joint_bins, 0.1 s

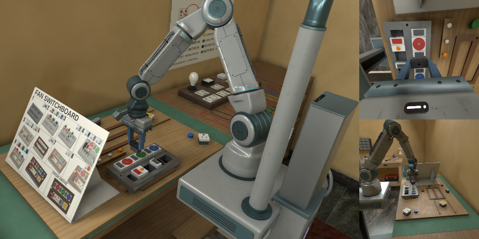R joints 12 30 48 126 -37 38 -31, 408 184 948, 0 1 -100, 100 4 0, 44. Torso joints 563. Base. Camera -274 821 1578, 53 -69 -48, -75 -65 10

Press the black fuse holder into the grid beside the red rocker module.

116 128 126 131 128 124 143 80 128 128 128 128
